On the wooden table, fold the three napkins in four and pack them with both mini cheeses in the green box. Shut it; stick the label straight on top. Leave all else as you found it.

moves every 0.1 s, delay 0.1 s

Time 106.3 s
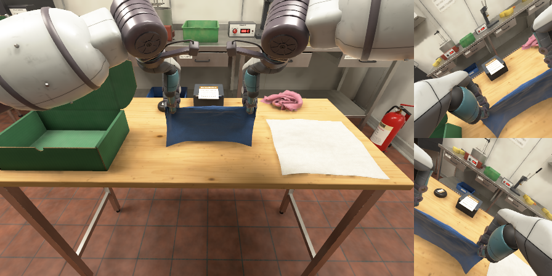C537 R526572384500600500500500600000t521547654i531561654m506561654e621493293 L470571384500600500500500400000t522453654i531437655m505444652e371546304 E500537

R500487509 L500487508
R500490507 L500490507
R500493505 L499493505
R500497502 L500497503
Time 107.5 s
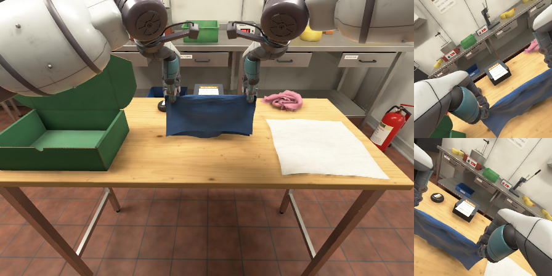C537 R526567387500600500500500600000t521547654i531561654m506561654e619491293 L470566387500600500500500400000t522453654i531437655m505444652e373544306 E500537

hold
hold
hold
R500500497 L500499497
R500499494 L500499493
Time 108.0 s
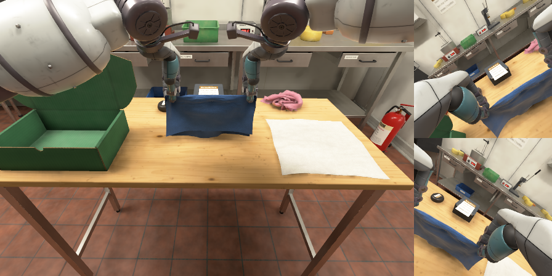C537 R526567387500600500500500600000t521547654i531561654m506561654e619491293 L470566387500600500500500400000t522453654i531437655m505444652e373544306 E500537

R501499490 L500499490
R500498486e507502495 L500499487e494497496
R500498483 L500498483
R500499481 L499498481
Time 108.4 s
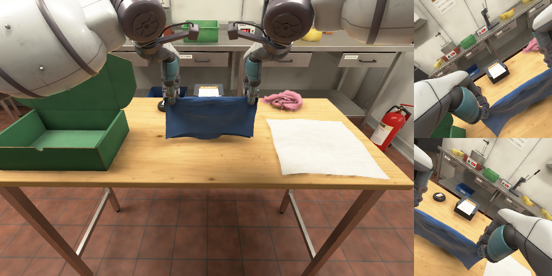C537 R526566382500600500500500600000t521547654i531561654m506561654e621491291 L470566382500600500500500400000t522453654i531437655m505444652e372544305 E500537

R500498479 L499499479
R499499477 L500499477
R500499477 L500499477
R500499477 L500499477e493496494
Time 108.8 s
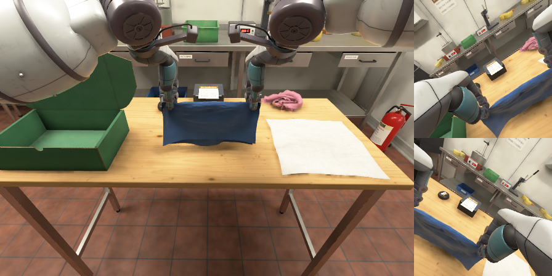C537 R526566373500600500500500600000t521547654i531561654m506561654e624490287 L470565373500600501500501400000t522453654i531437655m505444652e369544302 E500537

R500500477 L500499478
R500500478e508501492 L500499478
R500500478 L500501478
R500500478 L500500478
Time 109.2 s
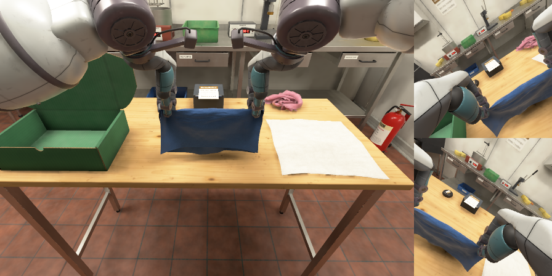C537 R526566363500600500500500600000t521547654i531561654m506561654e628489284 L470565363500600501500501400000t522453654i531437655m505444652e365543300 E500537

R499499478 L500499478
R499500478 L500500477
R500502477 L500502477e494498495
R500505478 L500504478e495498495
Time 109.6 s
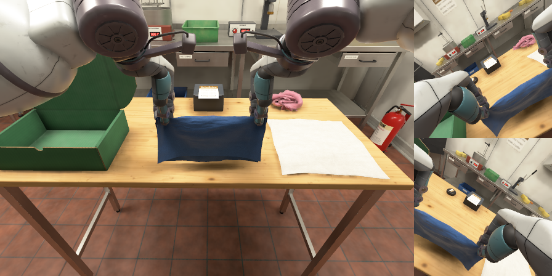C537 R526565354500600500500500600000t521547654i531561654m506561654e630488280 L470565354500600501500501400000t522453654i531437655m505444652e363543298 E500537

R500508486499500500500 L500508486499500500500e496501496
R500511497 L500512497498500500500
R500516508498500500500e498508508 L499516509
R500518516497500500500e496510512 L500517517498500500500
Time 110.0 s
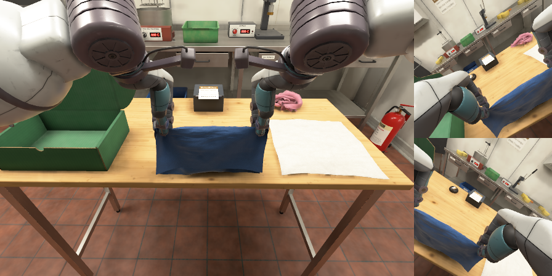C537 R526570349500600500500500600000t521547654i531561654m506561654e632489279 L470569349500600499500499400000t522453654i531437655m505444652e361544297 E500537

R500518520 L500518519498500500500
R501517520498500500500 L500517518498500500500
R501517517 L500517517498500500500
R500516516498500500500 L500516517498500500500
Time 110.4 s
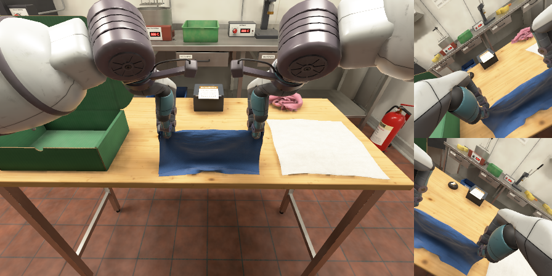C537 R526577357500600496500504600000t521547654i531561654m506561654e630493284 L470576357500600496500496400000t522453654i531437655m505444652e363548297 E500537

R500516517 L500517517498500500500
R500517517498500500500 L500517517
R501516517498500500500 L500517516498500500500
R500516516498500501500e495511511 L499516516498500500500e503504503
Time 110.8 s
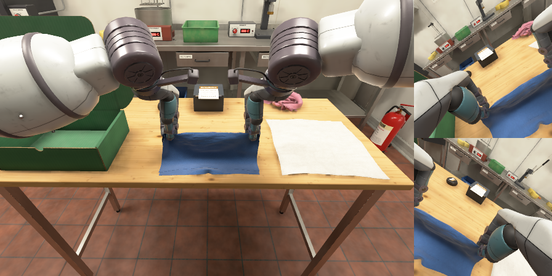C537 R526585365500600492500508600000t521547654i531561654m506561654e626496290 L470585365499600492500492400000t522453654i531437655m505444652e366553299 E500537

R500515516498500501500e495510510 L499515517498500499500
R501515517498500500500e493509511 L500514518498500500500
R501514518498500500500 L500514518498500500500
R500515518498500500500 L500514518
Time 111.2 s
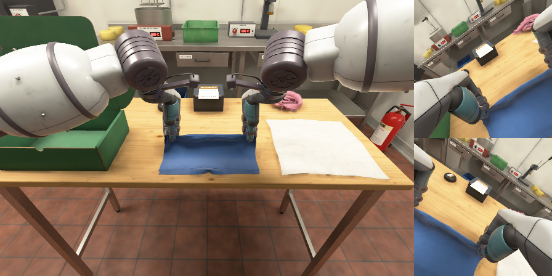C537 R526591371500599489500511599000t521547654i531561654m506561654e624499294 L470590371500599489500489401000t522453654i531437655m505444652e367554301 E500537

R500513518 L500514517499500500500
R500511516499500500500 L500512516498500500500
R501509514499500500500 L500510514
R501508512499500500500 L500508511499500500500
